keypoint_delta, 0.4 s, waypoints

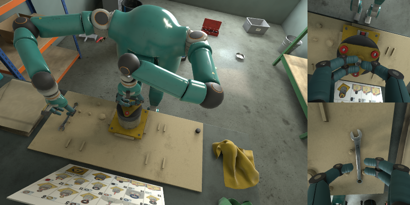R -358 712 405, 1 100 0, -98 1 22, 22, tips 0 -20 130, 12 19 131, -12 19 131. L -40 590 403, 0 100 1, 100 0 -4, 2, tips 0 12 129, 12 -9 131, -12 -6 130. Base. Camera 766, 10 81 58, 99 -12 0

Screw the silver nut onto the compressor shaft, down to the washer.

R500500500504499500495499502t500499500i500500500m500500500 L499499501508500513492500488t500506501i500494500m500495500 B500500500
